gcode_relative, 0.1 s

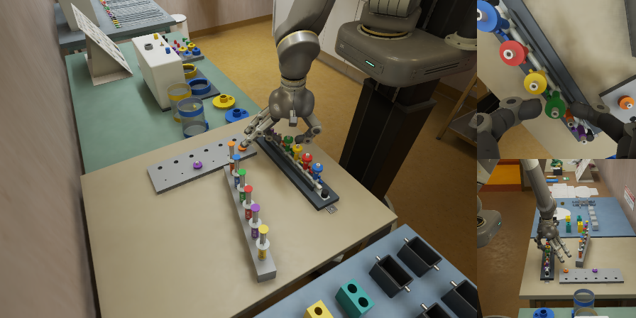R 410 122 81, -2 1 -100, 88 -48 -2, 35, tips 0 -31 158, 30 120 161, 0 28 160, -30 118 163. Base. Camera 727 634 599, -22 -68 -70, -94 34 -4

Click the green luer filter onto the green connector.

G91 G1 X-0.3 Y-0.1 Z5.3 A-0.2 B-0.3 C0.0 S35.4
